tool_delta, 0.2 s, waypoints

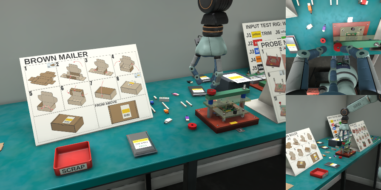R 207 259 696, -1 100 0, 96 1 -27, 42, tips 0 -29 147, 25 14 146, -25 14 147. Base. Camera 424, -2 39 92, 100 5 0

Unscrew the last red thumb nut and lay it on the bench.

R508508515500500564501i501500500m500500499 B499500500
